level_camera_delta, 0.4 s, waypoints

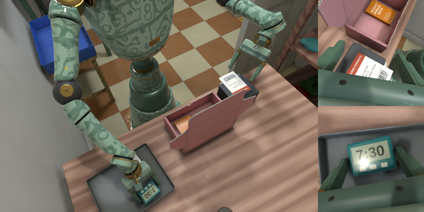R -125 905 163, 32 87 -37, -76 0 -65, 88. L 281 718 591, -51 70 -51, -71 0 71, 94. Base. Camera 930, -8 85 52, 100 9 0

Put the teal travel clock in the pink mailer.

R500503500499499500500 L500500500 B500500500
